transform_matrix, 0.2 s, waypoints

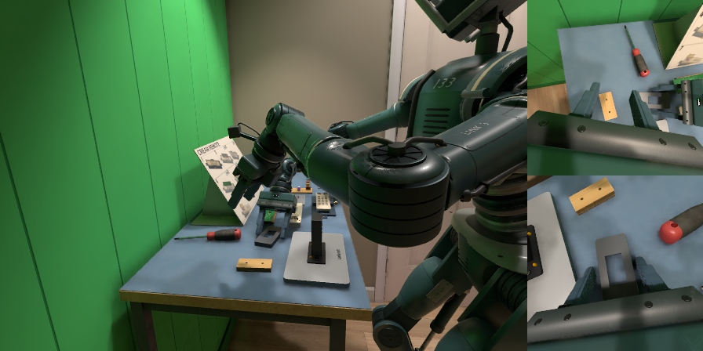R 504 -26 17, 12 62 -77, 98 -19 0, 65. L 537 126 173, 53 -19 -82, -34 -94 0, 49. Base. Camera 349 712 381, 22 -94 -25, -98 -21 -4
right matrix: 0.142 0.982 0.123 0.504 0.758 -0.188 0.624 -0.026 0.637 0.005 -0.771 0.017; gripper: 0.065
left matrix: 0.774 -0.341 0.534 0.537 -0.283 -0.940 -0.190 0.126 0.566 -0.004 -0.824 0.173; gripper: 0.049
base: 0.000 0.000 0.000

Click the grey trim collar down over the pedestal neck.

right matrix: 0.142 0.982 0.123 0.504 0.758 -0.188 0.625 -0.026 0.637 0.005 -0.771 0.018; gripper: 0.027
left matrix: 0.774 -0.341 0.534 0.537 -0.283 -0.940 -0.190 0.126 0.566 -0.004 -0.824 0.172
